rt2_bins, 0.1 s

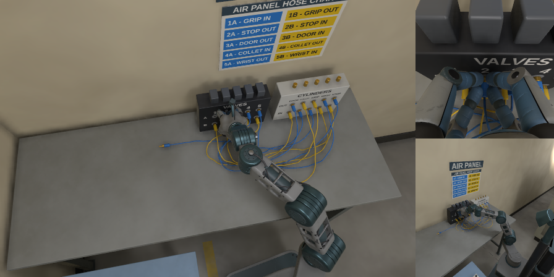R 762 34 134, 73 -11 -68, -58 -63 -52, 14, tips 0 -16 157, 16 0 158, 0 17 158, -17 0 158. Base. Camera 176 331 1226, 43 -16 -89, -33 -94 1

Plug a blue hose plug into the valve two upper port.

0 128 128 128 128 128 128 255 128 128 128 128 128 128 128 128 128 128 128 128 128 128 128
